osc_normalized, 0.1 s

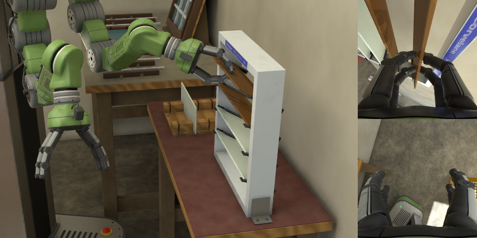R 271 -532 943, 15 -42 -89, -79 -59 15, 126, tips 18 -74 147, 18 74 147, -18 74 147, -18 -74 147. L 609 -201 1074, 94 -12 -32, 34 17 92, 0, tips 19 7 146, 18 -8 146, -18 -8 145, -18 7 146. Base. Camera 636 -1527 1557, -11 90 -43, 99 12 0

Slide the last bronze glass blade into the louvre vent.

[0.000, 0.000, 0.000, 0.000, 0.000, 0.000, -1.00, 0.000, 0.000, 0.000, 0.000, 0.000, 0.000, 0.000, 0.000, 0.000, 0.000, 0.000, 0.000, 0.023, 0.005, -0.014, -0.004, -0.043, 0.006, 0.99, 0.000, 0.000, 0.000, 0.000, 0.000, 0.000, 0.000, 0.000, 0.000, 0.000, 0.000, 0.000, 0.000, 0.000, 0.000]
